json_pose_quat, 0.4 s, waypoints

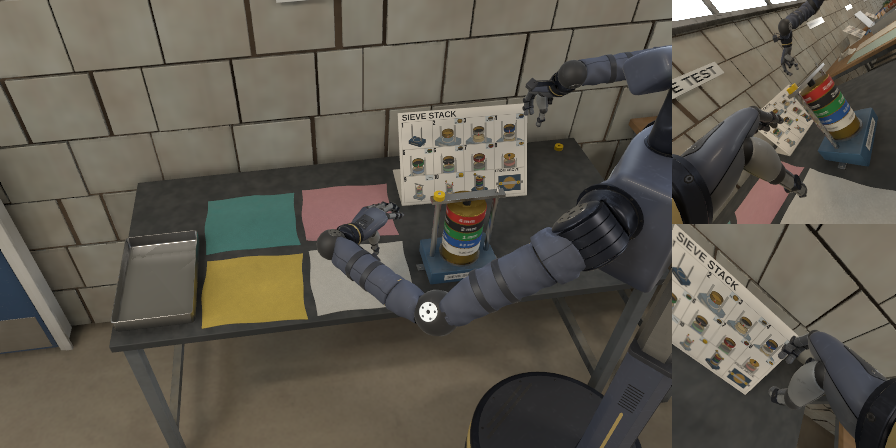R 483 -382 319, 1 0 -100, 83 -56 0, 47, tips 15 16 124, 24 78 126, 6 78 125, -10 40 66, -21 39 60. L 553 205 223, 2 -57 -82, -3 82 -58, 96, tips 15 12 123, 21 -106 124, 4 -106 125, -13 -107 122, -28 -104 102. Base. Camera -143 1088 1324, 51 -51 -69, -73 -69 -3
{"right": {"position": [0.483, -0.382, 0.319], "rotation": [0.001, -0.884, -0.468, -0.003], "gripper": 0.047, "thumb": [0.015, 0.016, 0.124], "index": [0.024, 0.078, 0.126], "middle": [0.006, 0.078, 0.125], "ring": [-0.010, 0.040, 0.066], "little": [-0.021, 0.039, 0.060]}, "left": {"position": [0.553, 0.205, 0.223], "rotation": [0.006, -0.016, 0.953, -0.302], "gripper": 0.096, "thumb": [0.015, 0.012, 0.123], "index": [0.021, -0.106, 0.124], "middle": [0.004, -0.106, 0.125], "ring": [-0.013, -0.107, 0.122], "little": [-0.028, -0.104, 0.102]}, "base": [0.000, 0.000, 0.000]}

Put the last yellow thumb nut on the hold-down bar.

{"right": {"position": [0.460, -0.534, 0.289], "rotation": [0.000, -0.926, -0.378, -0.001], "thumb": [0.015, 0.015, 0.125], "index": [0.024, 0.078, 0.125], "little": [-0.021, 0.039, 0.059]}}
